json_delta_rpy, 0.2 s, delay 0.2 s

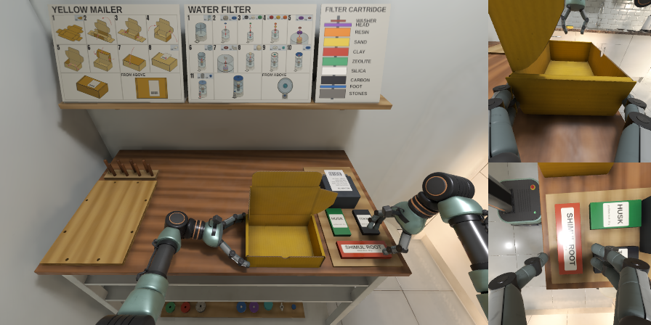R 483 -418 951, 0 28 -96, 100 0 0, 65, tips 0 -42 145, 12 40 147, -12 40 147. L 509 -12 900, -3 -96 -28, -100 3 0, 126, tips 0 84 140, 12 -80 142, -12 -79 142. Base. Head 0 41. Camera 138 -1 1563, 75 0 -66, 0 -100 0

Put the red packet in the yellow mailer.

{"right": {"grip": 0.52}, "left": {"position": {"x": 0.1, "y": 0.8, "z": -0.1}, "index": {"index_x": 0.0, "index_y": -1.2, "index_z": 0.0}, "middle": {"middle_x": 0.0, "middle_y": 1.4, "middle_z": 0.2}}}
